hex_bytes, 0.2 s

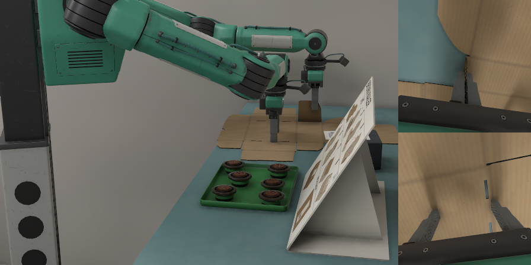R 217 581 1916, 1 100 0, -17 0 -99, 91. L 363 538 2075, 1 100 0, -16 0 -99, 2. Base. Camera 1475, -1 29 96, 100 2 0

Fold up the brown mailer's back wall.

8047FE8038008008002C37B68027C1800800800FDC800800800
